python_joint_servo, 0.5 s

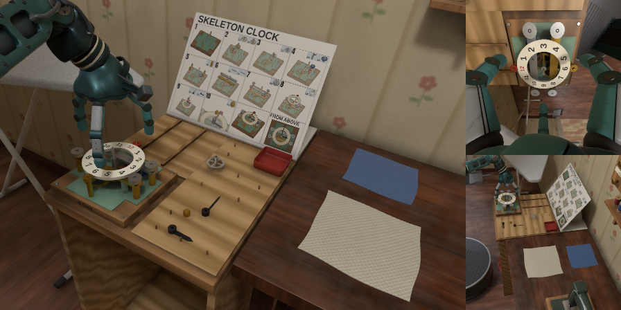R joints -43 2 95 -32 -72 -125, 376 202 884, 0 1 -100, -99 14 0, 131, tips 0 -74 153, 64 37 153, -64 37 153. Torso joints 824. Base. Camera 169 -356 1263, 56 59 -58, 76 -64 9
arm.servo_j([-0.754, 0.027, 1.661, -0.556, -1.251, -2.185])
arm.gripper.move(0.131)
arm.move_thumb(0.000, -0.074, 0.153)
arm.move_index(0.064, 0.037, 0.153)
arm.move_middle(-0.064, 0.037, 0.153)
torso.move(0.824)
base.move(0.000, 0.000, 0.000)

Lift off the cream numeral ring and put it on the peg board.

arm.servo_j([-0.754, 0.033, 1.560, -0.575, -1.170, -2.131])
arm.move_middle(-0.064, 0.037, 0.152)
